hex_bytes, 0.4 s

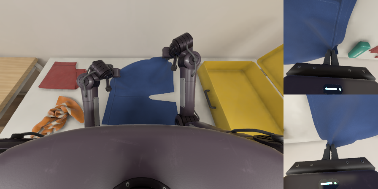R 167 421 486, 0 82 57, -100 0 0, 4. L -178 490 407, 0 83 56, -100 0 0, 3. Base. Head 0 62. Camera 602, 0 88 47, 100 0 0

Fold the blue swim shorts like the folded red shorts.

8987F95E17F77107F5FFF8347FA6F17FD72C800FE1800800800800800
